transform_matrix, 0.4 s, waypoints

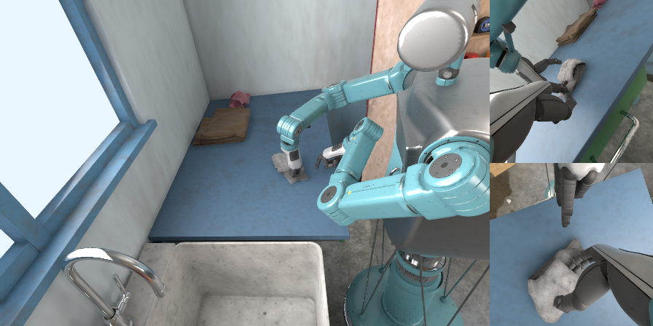R 479 -184 902, 42 -63 -66, -36 54 -76, 61, tips 15 9 124, 21 84 125, 4 86 126. L 307 -147 899, 1 0 -100, -100 8 -1, 0, tips 33 -78 95, 29 -110 121, 5 -40 64. Base. Camera 248 707 1634, 34 -72 -61, -94 -30 -17
right matrix: -0.829 -0.364 0.424 0.479 -0.559 0.545 -0.625 -0.184 -0.003 -0.756 -0.655 0.902; gripper: 0.061; thumb: 0.015 0.009 0.124; index: 0.021 0.084 0.125; middle: 0.004 0.086 0.126
left matrix: -0.081 -0.997 0.005 0.307 -0.997 0.081 0.003 -0.147 -0.003 -0.005 -1.000 0.899; gripper: 0.000; thumb: 0.033 -0.078 0.095; index: 0.029 -0.110 0.121; middle: 0.005 -0.040 0.064
base: 0.000 0.000 0.000

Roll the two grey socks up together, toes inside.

right matrix: -0.839 -0.420 0.345 0.477 -0.543 0.655 -0.525 -0.181 -0.005 -0.628 -0.778 0.918; middle: 0.004 0.085 0.126
left matrix: -0.081 -0.997 0.006 0.307 -0.997 0.081 0.003 -0.147 -0.003 -0.005 -1.000 0.900; thumb: 0.033 -0.079 0.095; index: 0.029 -0.111 0.122; middle: 0.005 -0.039 0.065
